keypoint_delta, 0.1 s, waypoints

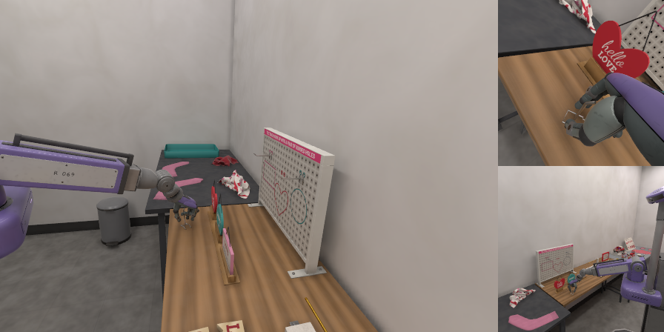R -247 529 931, -12 99 5, 73 6 68, 30, tips 22 30 122, 21 68 123, 4 83 123, -8 25 75, -17 29 66. Base. Camera 567, 2 29 96, 100 -6 0

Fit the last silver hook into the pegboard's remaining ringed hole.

R481497516537502473536499460t500500500i500499500m500501500r500500500l501500501 B500501500
